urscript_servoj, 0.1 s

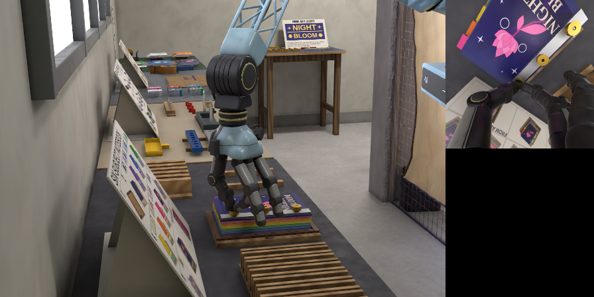R joints -12 57 32 91 -39 44 -81, 669 405 87, 0 1 -100, -80 60 0, 0, tips 0 -12 173, 30 95 176, 0 10 175, -30 97 175. Torso joints 589. Camera 561 1594 526, 11 -96 -26, -99 -10 -2
servoj([-0.2128, 0.9876, 0.5549, 1.5920, -0.6815, 0.7604, -1.4211])
rq_move(255)
set_thumb([0.000, -0.012, 0.173])
set_index([0.030, 0.095, 0.176])
set_middle([0.000, 0.010, 0.175])
set_ring([-0.030, 0.097, 0.175])
set_torso([0.589])

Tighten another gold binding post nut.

servoj([-0.2792, 0.9667, 0.4527, 1.5841, -0.5626, 0.7278, -1.0491])
set_thumb([0.000, 0.001, 0.167])
set_middle([0.000, -0.013, 0.163])
set_ring([-0.030, 0.094, 0.176])
